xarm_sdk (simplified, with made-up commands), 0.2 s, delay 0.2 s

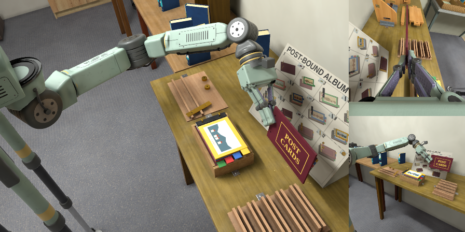R 721 -375 182, -28 -77 -57, -96 23 15, 4. Camera 281 -781 817, 28 65 -71, 84 -53 -15
arm.set_servo_cartesian([720.7, -374.9, 181.5, 165.2, -53.9, -91.4])
arm.set_gripper_position(27)

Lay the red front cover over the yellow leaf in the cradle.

arm.set_servo_cartesian([715.1, -324.7, 179.3, 139.4, -47.5, -71.7])
arm.set_gripper_position(1)
